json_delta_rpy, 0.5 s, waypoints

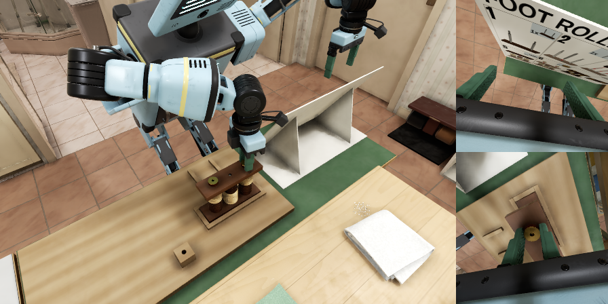R 531 -106 158, 0 0 -100, 95 -31 0, 25. L 483 343 252, 0 0 -100, 0 -100 0, 110. Base. Camera 900 -457 702, -56 44 -71, 64 77 -2

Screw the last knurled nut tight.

{"right": {"position": {"x": 0.3, "y": -0.3, "z": 1.0}, "rotation": {"roll": -0.1, "pitch": 0.3, "yaw": -0.5}, "grip": 0.33}, "left": {"position": {"x": 0.2, "y": -0.2, "z": -0.1}}, "base": {"forward": -0.1, "left": -0.2, "turn_left": 0.0}}
